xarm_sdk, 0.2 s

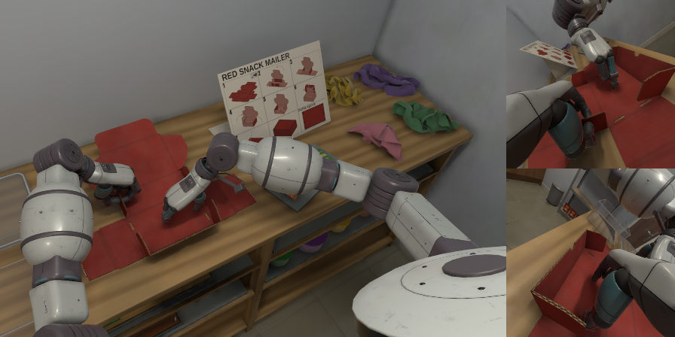R 770 22 23, 18 1 -98, -2 100 1, 49, tips 20 10 153, 21 105 155, 8 54 91. L 872 160 52, 5 0 -100, -2 100 0, 0, tips 23 -46 132, 28 -64 135, 9 -55 85. Base. Camera 115 306 1034, 52 -41 -75, -53 -84 10
right.set_servo_cartesian([770.3, 22.4, 22.7, 179.6, 10.2, -179.0])
right.set_gripper_position(353)
right.move_thumb(20.0, 9.7, 152.7)
right.move_index(20.6, 104.8, 154.6)
right.move_middle(8.3, 54.4, 91.3)
left.set_servo_cartesian([871.8, 160.4, 51.8, -179.8, 2.9, -178.7])
left.set_gripper_position(0)
left.move_thumb(23.4, -45.7, 132.4)
left.move_index(28.5, -63.9, 135.4)
left.move_middle(8.5, -54.5, 84.5)
base.move(0.0, 0.0, 0.0)

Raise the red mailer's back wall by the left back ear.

right.set_servo_cartesian([772.3, 20.5, 4.4, 180.2, 9.7, -179.0])
right.set_gripper_position(334)
right.move_thumb(21.3, 12.5, 153.2)
right.move_index(21.1, 103.6, 154.1)
right.move_middle(8.3, 54.4, 91.5)
left.set_servo_cartesian([853.6, 160.7, 50.3, -179.7, 3.8, -179.2])
left.move_thumb(26.6, -62.7, 124.3)
left.move_index(31.9, -47.0, 123.9)
left.move_middle(8.5, -54.5, 80.5)
base.move(-0.1, 0.0, 0.0)
